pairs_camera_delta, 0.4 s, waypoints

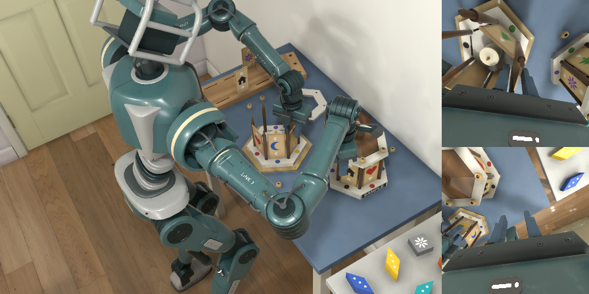R 320 49 1482, 12 66 74, 14 73 -67, 36. L 227 -48 1756, 11 67 74, 84 33 -43, 26. Base. Camera 1413, -12 -66 -74

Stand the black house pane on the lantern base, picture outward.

L: position x=-13 y=-53 z=-46 rotation rx=+0.1 ry=+0.7 rz=+0.7 | base forward=+0 left=+0 turn_left=+0.0
